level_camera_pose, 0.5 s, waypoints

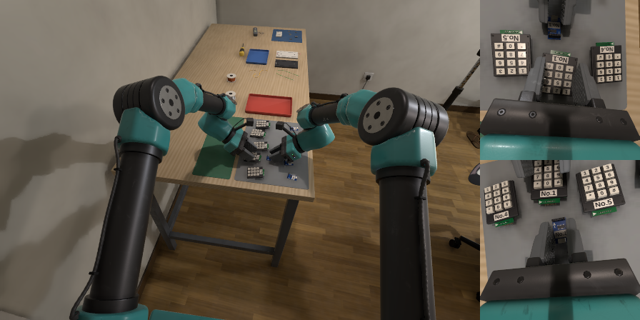R 133 676 645, -73 67 11, 15 -1 99, 19. L 42 667 652, 75 63 -19, -25 1 -97, 39. Camera 1500, 0 74 68, 100 0 0
R533669411427567511515499599019 L510667413575563481475501403039

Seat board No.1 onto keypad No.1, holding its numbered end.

R532668411435575508510498599000 L510666413578560485480501402001
